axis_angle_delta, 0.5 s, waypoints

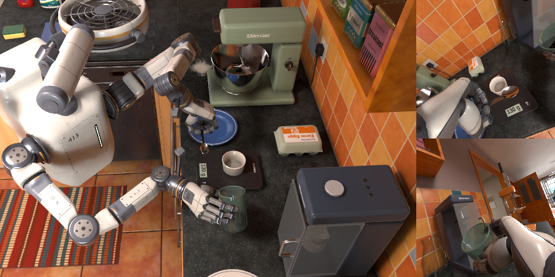R 566 145 145, 75 59 -30, 65 -56 51, 67, tips 15 6 124, 20 88 125, 3 88 125, -13 88 122, -28 84 109. L 338 276 163, 3 -6 -100, -65 -76 3, 0, tips 18 -36 106, 19 -55 108, 5 -36 96, -11 -38 90, -21 -40 52. Camera 921 -368 1112, -44 50 -75, 75 66 1

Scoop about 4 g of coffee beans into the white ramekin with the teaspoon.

right position: -2.7 2.0 -0.6; rotation: -0.59 -0.81 -0.07 21.4; gripper: 5.2; thumb: 0.0 3.0 -0.4; index: 0.0 -1.6 -0.1; middle: 0.0 -0.9 -0.1; ring: 0.1 -0.5 0.0
left position: 0.0 0.0 0.1; thumb: 0.1 -0.6 -0.3; index: 0.1 0.5 -0.3; middle: 0.0 0.0 0.0; ring: 0.0 0.0 0.0; little: 0.1 0.0 0.1
